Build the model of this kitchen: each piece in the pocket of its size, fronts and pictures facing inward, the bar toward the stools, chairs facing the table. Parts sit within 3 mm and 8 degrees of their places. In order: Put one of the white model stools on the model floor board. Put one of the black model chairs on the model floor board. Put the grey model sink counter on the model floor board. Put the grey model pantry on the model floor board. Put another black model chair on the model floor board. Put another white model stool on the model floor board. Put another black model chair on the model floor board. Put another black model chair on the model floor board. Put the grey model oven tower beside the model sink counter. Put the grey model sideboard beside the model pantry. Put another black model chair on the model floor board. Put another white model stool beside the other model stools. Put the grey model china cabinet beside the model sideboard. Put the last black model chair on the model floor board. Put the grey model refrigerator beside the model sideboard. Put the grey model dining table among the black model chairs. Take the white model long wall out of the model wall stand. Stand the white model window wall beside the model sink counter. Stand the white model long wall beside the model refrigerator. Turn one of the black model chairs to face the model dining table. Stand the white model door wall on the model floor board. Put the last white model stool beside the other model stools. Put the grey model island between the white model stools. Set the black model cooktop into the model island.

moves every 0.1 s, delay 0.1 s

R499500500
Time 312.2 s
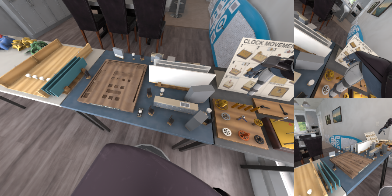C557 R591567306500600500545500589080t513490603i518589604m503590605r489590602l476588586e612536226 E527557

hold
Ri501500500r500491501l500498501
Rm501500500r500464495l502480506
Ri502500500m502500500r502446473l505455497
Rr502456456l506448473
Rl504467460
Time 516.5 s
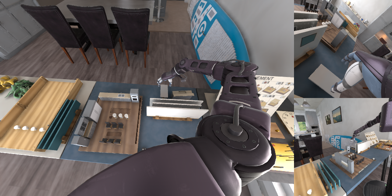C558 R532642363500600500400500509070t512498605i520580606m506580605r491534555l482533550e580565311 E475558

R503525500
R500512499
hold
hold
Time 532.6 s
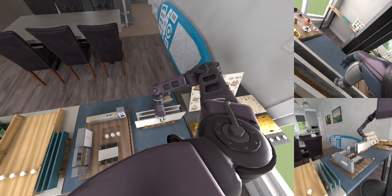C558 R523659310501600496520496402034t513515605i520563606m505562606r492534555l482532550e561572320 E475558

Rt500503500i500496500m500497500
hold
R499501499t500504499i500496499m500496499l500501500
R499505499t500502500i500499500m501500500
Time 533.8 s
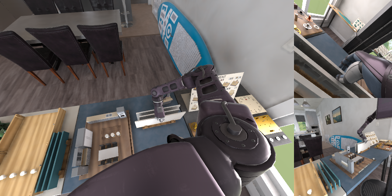C558 R523664310501600496520496402018t513524605i520555606m506555606r492534555l482533550e559576320 E475558

Rt500506500i500494500m500494500
hold
Rt500506500i500494500m499494500
Rt500505499i500497499m499497499
Rt501515494i499492497m499492496r500500499l500500499
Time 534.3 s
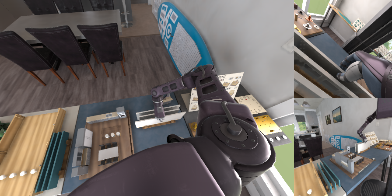C558 R523664310501600496520496402008t513529605i520549606m506549606r492534555l482533550e559576320 E475558

Rt502519492i498491496m500491495r500500497l501500498
R499497499t502518492i498490496m500491495
R499491499t503521490i497488495m499489494l501500498
R500486499t503522490r500500498l500500498
R500484499m499489495r500500498
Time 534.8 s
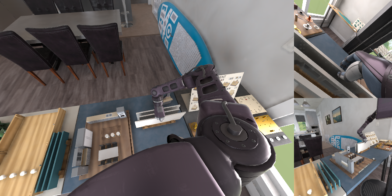C558 R522663310501600496520496402003t513532604i520548605m506548605r492534552l483533548e559575320 E475558

R499479499t503521490r500500498l500500498e506486502
R499469499t503520491r500500498e507477504
R500459499t502519492i499489496m499491496r500500498l500501498e511471503
R499451499t502517493i499490497m499492496r500501498e512466502
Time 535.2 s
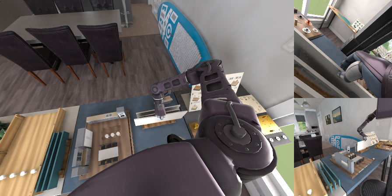C558 R523654310501600496520496402002t513532604i519548605m505547605r492534550l482533545e562569321 E475558

R499446499t502515494i499491497e510464501
R499447498t501513495i499493497m500494497l500501499e510464499
R500453498t501511496i499494497m500495497r499501499e510469498
R500465499t501509497i499495498m500496498l500501499
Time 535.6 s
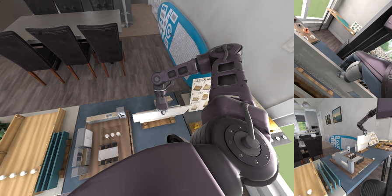C558 R522632310500600496520496402003t513532604i520547605m505547605r492534548l482534544e567554321 E475558

R499477499e503484498
R499489499t501513495i498493498m500494497r500501499
Rt501514495m500493497
hold
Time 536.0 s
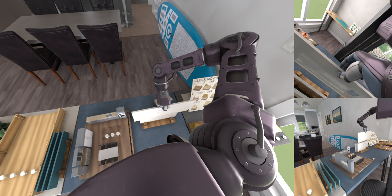C558 R523622310501600496520496402004t513531604i520548605m505548605r491535547l482535543e569546320 E475558

Rm499493497
Rt501512496m499494498 B499503500
Rt501511497i499494498 B495512500
Rt501510497m499495498 B490525500
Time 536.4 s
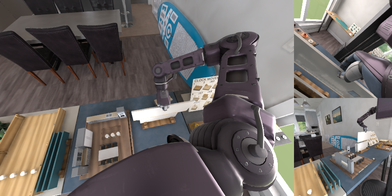C558 R522622310501600496520496402003t512532604i519547605m505548605r491536547l482535543e569546320 E475558

Rt501509497i500496498m500496498 B485537500
Rt501506498i500497499m500497499 B482547501
Rt501504499i500498499m500498499r500500501l500499501 B479554501
Rt500503499r500499502l501499502 B478556500
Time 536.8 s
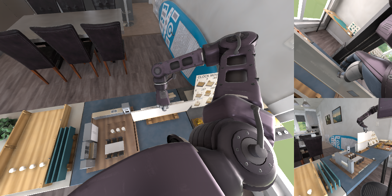C558 R522622309501600496520496402004t513531605i520548605m505548605r491536547l482535543e568546319 E475558

Rt500503499i500498499m500499499r500499503 B479554500
Rt500503499i500499500r500499503l501499502 B482547500
Rt500504498l500499502 B485537500
Rt501507498i499497499m500497499 B489526500
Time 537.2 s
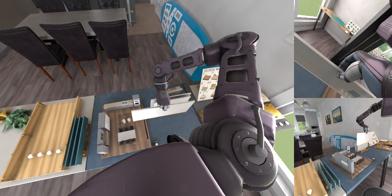C558 R523622311501600496520496402005t513530605i520548605m505548605r492535550l482534545e570547321 E475558

Rt501509497i499495498m500495498r500501499l500500499 B495512500
Rt500498501i500501500m500500501r500498503l501499503
R502502503i500502501m500502501
Rl500499503
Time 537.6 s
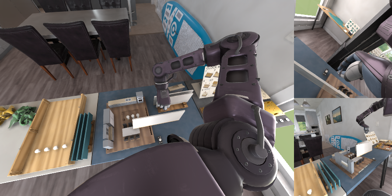C558 R523621311501600496520496402000t513536603i520545604m505545604r492534551l482533546e570547321 E475558

Rr500500502
Rl500500501
hold
Rr500501501
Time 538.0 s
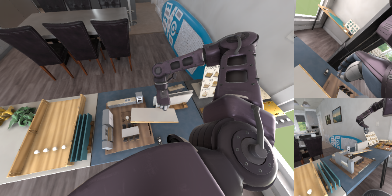C558 R523622310501600496520496402003t513532604i520547605m505547605r492533554l482532549e569547320 E475558

hold
hold
hold
hold
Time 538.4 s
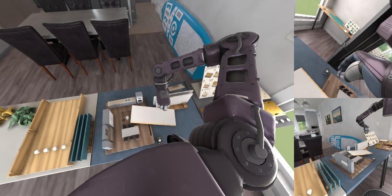C558 R523622310501600496520496402003t513531604i520547605m505547605r492534555l482532550e569547320 E475558

R494501503503501499500
R489502507506503497500
R483503511508505496500
R477504514511507495500
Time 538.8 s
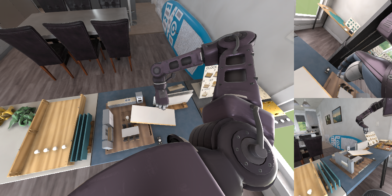C558 R521622312503600500518499402003t513531604i520547605m505547605r492534555l482532550e567546321 E475558

R470505516513509495500
R465505516514511496500e468494511
R460504515515512498500
R457503513515513500500
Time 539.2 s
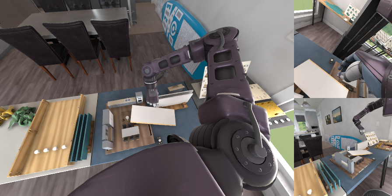C558 R509625319511598516506516401003t513531604i520547605m505547605r492534555l482532550e555545326 E475558

R455503510513515502500
R454502507511516503500
R453501503510516505500e469498503
R451499500509516506500e468496501
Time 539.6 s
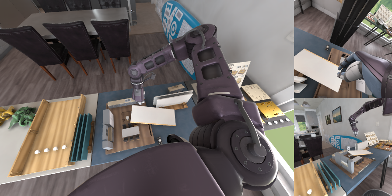C558 R491627325516594532485534407003t513531604i520547605m505547605r492534555l482532550e541545329 E475558

R452498497507517507500e471498500
R452497495505517508500e473500499
R454496493503517509500e475499498
R455496492502517509500e476499497
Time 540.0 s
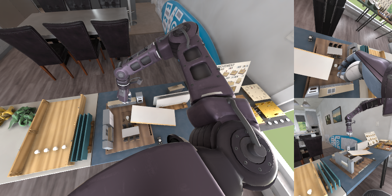C558 R470626325516591538460541418003t513531604i520547605m505547605r492534555l482532550e528544329 E475558

R456494490500518509500e476498496
R458493488498517509500e479500496
R459492488497517510500e479498495
R461492487497517510500e480499495
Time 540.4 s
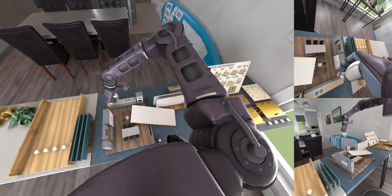C558 R452623321514593534436534432003t513531604i520547605m505547605r492534555l482532550e517543327 E475558

R463492487496516509500e485504496
R464491486494516509500e488509497
R466490487493516509500
R468489487493516509500
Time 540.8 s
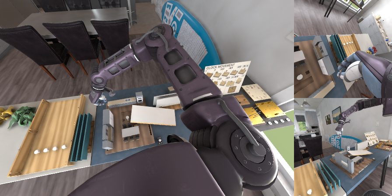C558 R436620316509597525417521448003t513531604i520547605m505547605r492534555l482532550e510545325 E475558

R470490487492515508500
R472490488492514508500
R477491489493512507500
R483492491494509505500
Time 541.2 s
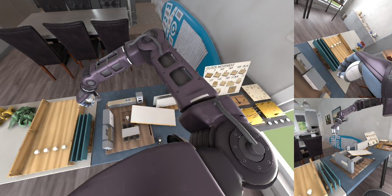C558 R422616311501599512406505467003t513531604i520547605m505547605r492534555l482532550e504546323 E475558

R486494493494507504500
R488497494495506504500e493500497
R493512496
R498527498
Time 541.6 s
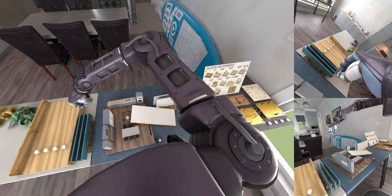C558 R416614308496600503402497478003t513531604i520547605m505547605r492534555l482532550e501546322 E475558

R500532499
R500525499
R500514499
hold
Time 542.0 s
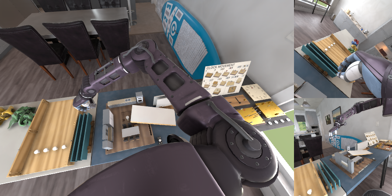C558 R415625307495600503402496479003t513531604i520547605m505547605r492534555l482532550e499554321 E475558

hold
hold
R510507506504496497500t500493500i500507500m500507500
R522514513507492494500
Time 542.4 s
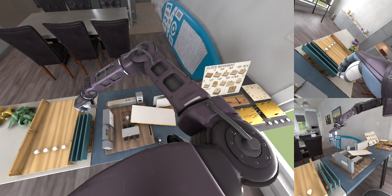C558 R415626308496600504403496478004t513531604i520547605m505548605r492534555l482532550e499554321 E475558

R533520519510487491500e513502506
R541523522511484488500t500497500e518507507
R546524522511481486500e522512507
R550523520509479486500e522511507
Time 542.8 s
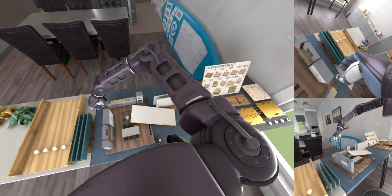C558 R431635317508598518410515460017t513525604i520554605m505554605r492534555l482532550e505556323 E475558

R552522517507477486500e522507506
R553521515505475487500e522506506
R554519511502474487500
R556518509500473487500
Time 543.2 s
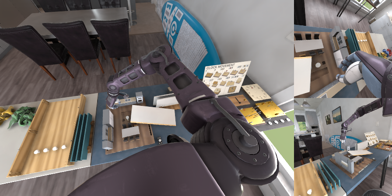C558 R454644325517593532433535434017t513524604i520554605m505554605r492534555l482532550e515560326 E475558

R556516505496472489500
R556514501493471491500e526507502
R555512497490471493500e525505501
R553510494488472494500
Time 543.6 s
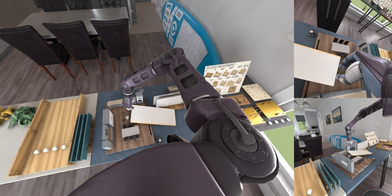C558 R478651327516593533471536411017t513524604i520554605m505554605r492534555l482532550e526564327 E475558

R551508490486473497500
R548506487483474499500
R545504485482476501500
R540502484482478503500e522502497
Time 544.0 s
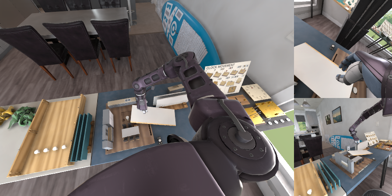C558 R499655322509598516510515402017t513524604i520554605m505554605r492534555l482532550e538567327 E475558

R531500485484483504500e516500498
R521499488488489504500e512501498
R511500492493494502500
hold
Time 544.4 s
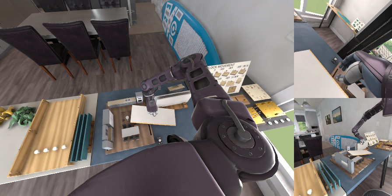C558 R511655316501600497531496405017t513524604i520554605m505554605r492534555l482532550e546568326 E475558

hold
hold
hold
hold
B504493497
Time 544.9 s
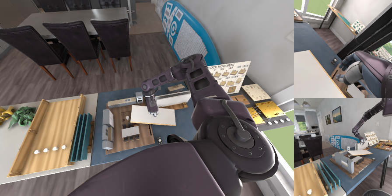C558 R511656316502600496532495405017t513524604i520554605m505554605r492534555l482532550e546568326 E475558

B510482493
B517469488
B522459483
B526451480
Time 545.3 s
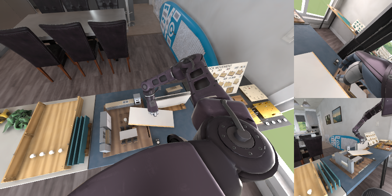C558 R512655317502600496532496405017t513524604i520554605m505554605r492534555l482532550e548568328 E475558

B528447479
B528447479
B526452480
B522459483
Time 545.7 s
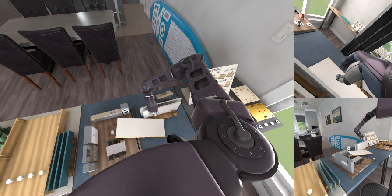C558 R511656316501600496532495405017t513524604i520554605m505554605r492534555l482532550e546568325 E475558

B517469487
B511481492
hold
hold
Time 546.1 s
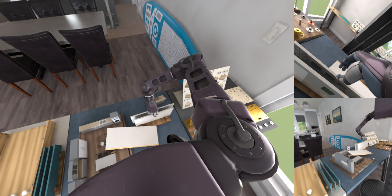C559 R510656315501600496532495405017t513524604i520554605m505554605r492534555l482532550e544568324 E475558

hold
hold
hold
hold
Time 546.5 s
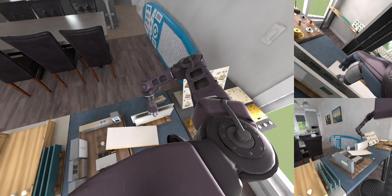C558 R511655316502600496532496405017t513524604i520554605m505554605r492534555l482532550e546568326 E475558

hold
hold
hold
E512500
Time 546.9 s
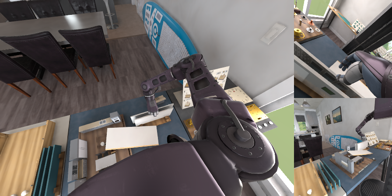C558 R511656316502600496532496405017t513524604i520554605m505554605r492534555l482532550e546568326 E475558

E538500
E571500
E598500
E608500
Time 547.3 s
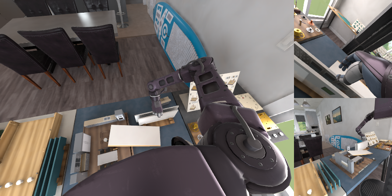C558 R522656314501600496519496402017t513524604i520554605m505554605r492534555l482532550e558568319 E483558

E598500
E570500
hold
hold
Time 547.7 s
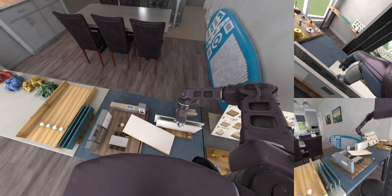C558 R554656297499600496477496403017t513524604i520554605m505554605r492534555l482532550e589568287 E507558

hold
hold
hold
hold
R499501499
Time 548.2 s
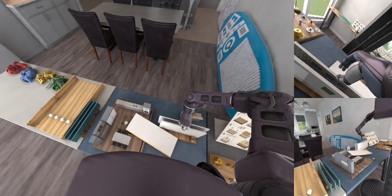C558 R558656294499600496472496404017t513524604i520554605m505554605r492534555l482532550e592568282 E510558

R499508498
R499515497
R499515498
R499512499
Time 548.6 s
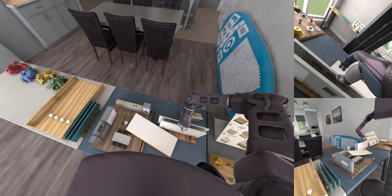C558 R558660293499600495472495404017t513524604i520554605m505554605r492534555l482532550e591571282 E510558

R499511499
R499511499
R499510500
R499509500
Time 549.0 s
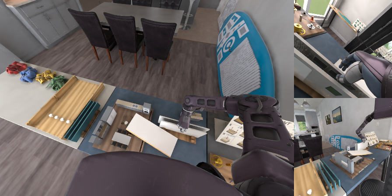C558 R558665293499600496472495404017t513524604i520554605m505554605r492534555l482532550e589574282 E510558

R499506499
hold
hold
hold
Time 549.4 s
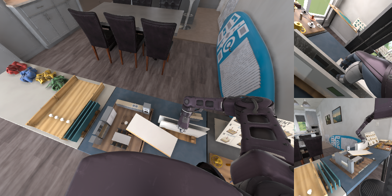C558 R558667293499600496472496404017t513524604i520554605m505554605r492534555l482532550e588577282 E510558

Rt500505500i500494500m500495500
hold
Ri500494500m500495500
Rt500503500i500498500m500498500
Rt501509497i499494498m500495498r500500499l500501500
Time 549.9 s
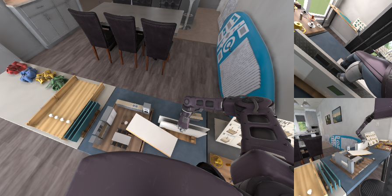C558 R558667293499600496472496404008t513529604i520549606m505549605r492534555l482532550e588576282 E510558

Rt502522491i498488495m499489495r500500498l500501498
Rt504530484i497483492m499485491r500500497l501500498
Rt503527486i497485493m499487492l501500498
R499496500t503525488i498486494m500488494r500500498l501500498
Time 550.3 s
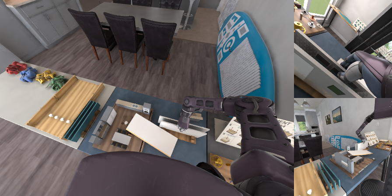C558 R558667293499600496472496404002t512532603i519547605m503547604r492534553l482533548e588576282 E510558

R499491500t504524489r500500498l500500498
R499486499t503522490i498487495m499490495r500500498l500500498
R499483499t502519492i496490496m501492496r500500498l500500498e507486499
R499478499t501514494i496492497m502494497r500500498e507482501
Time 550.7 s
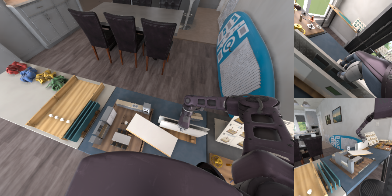C558 R558663293499600496472496404002t513531604i521546605m503547605r492534551l482533546e590574281 E510558

R499471499t501511496i498494497m502496498r500500498l500501498
R499463500t500508497i499495498m501497499r500501498
R498454500
R499449499t501511497i499494498m499495498l500501499e512463495
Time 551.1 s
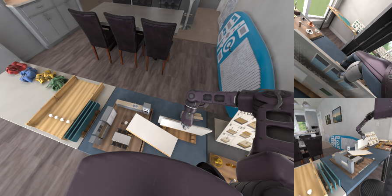C558 R558650293499600496472496404004t513531604i520547605m506547605r492534548l482534544e594566281 E510558

R499449499t501513495i498492497m499494497r499501499e510461495
R498454499t501515495m499493497e507465496
R498461499e503468496
R499472499t501514495r500501499e502479497
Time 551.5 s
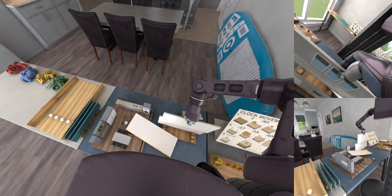C558 R558629293499600496472496404003t513531604i519547605m505547605r491535547l482535543e598551279 E510558

R499486500t501513495e501491498
Rt501512496m500494497e500498500
Rt501511496i499493497m500495497r500501500
Rt501510497i499494498m500495498
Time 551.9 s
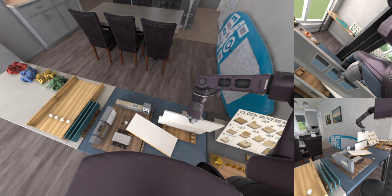C558 R558624293499600496472496404003t512531604i519547605m505547605r492536547l482535543e598546278 E510558

hold
hold
Rt501510497m500496498 B499503504
Rt501508497i499495498 B495511516
